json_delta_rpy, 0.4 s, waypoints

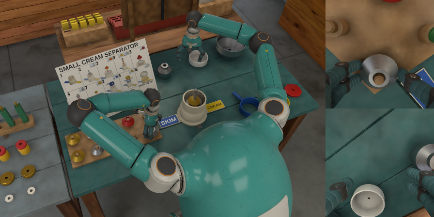R 610 -235 124, 0 0 -100, 63 77 0, 80, tips 0 -49 145, 12 48 146, -12 48 147. L 390 100 20, -1 0 -100, 64 -77 0, 52, tips 0 35 146, 12 -35 147, -12 -34 147. Base. Camera -264 448 1174, 51 -31 -80, -50 -87 2

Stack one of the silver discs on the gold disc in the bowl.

{"right": {"position": {"x": 0.3, "y": 0.2, "z": -0.2}, "grip": 0.64, "thumb": {"thumb_x": 0.0, "thumb_y": -0.3, "thumb_z": 0.0}, "index": {"index_x": 0.0, "index_y": 0.4, "index_z": 0.0}, "middle": {"middle_x": 0.0, "middle_y": 0.4, "middle_z": 0.0}}, "left": {"position": {"x": 0.0, "y": 0.0, "z": 11.5}, "rotation": {"roll": -0.2, "pitch": 0.0, "yaw": 0.0}, "grip": 0.29, "thumb": {"thumb_x": 0.0, "thumb_y": -8.0, "thumb_z": -1.8}, "index": {"index_x": 0.0, "index_y": 4.8, "index_z": -1.1}, "middle": {"middle_x": 0.0, "middle_y": 5.4, "middle_z": -1.0}}, "base": {"forward": 0.0, "left": 0.2, "turn_left": 0.0}}
